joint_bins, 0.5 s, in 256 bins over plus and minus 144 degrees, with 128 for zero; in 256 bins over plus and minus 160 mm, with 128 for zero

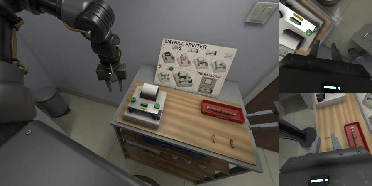R joints 103 57 -108 103 -48 38 -128, 498 -247 200, -9 70 -71, 99 13 0, 36. L joints 129 43 -127 130 -66 16 -159, 417 298 206, 0 0 -100, -48 88 0, 38. Torso joints 733. Base. Camera 121 34 607, 60 29 -75, 44 -90 0

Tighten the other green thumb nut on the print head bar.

done
